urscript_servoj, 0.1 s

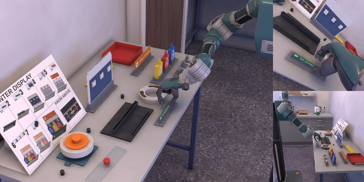R joints 46 20 -95 106 1 -87 95, 435 64 845, 11 -1 -99, 99 -2 11, 24, tips 15 27 124, 23 66 125, 6 66 125, -10 40 66, -21 39 60. Torso joints 801. Base. Camera -8 1510 1893, 31 -77 -55, -93 -37 0
servoj([0.8055, 0.3498, -1.6505, 1.8508, 0.0177, -1.5185, 1.6532])
rq_move(191)
set_thumb([0.015, 0.027, 0.124])
set_index([0.023, 0.066, 0.125])
set_middle([0.006, 0.066, 0.125])
set_ring([-0.010, 0.040, 0.066])
set_little([-0.021, 0.039, 0.060])
set_torso([0.801])
set_base([0.000, 0.000, 0.0000])

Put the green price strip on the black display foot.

servoj([0.8035, 0.3488, -1.6508, 1.8448, 0.0161, -1.5138, 1.6535])
rq_move(200)
set_thumb([0.015, 0.030, 0.124])
set_index([0.023, 0.063, 0.125])
set_middle([0.006, 0.063, 0.125])
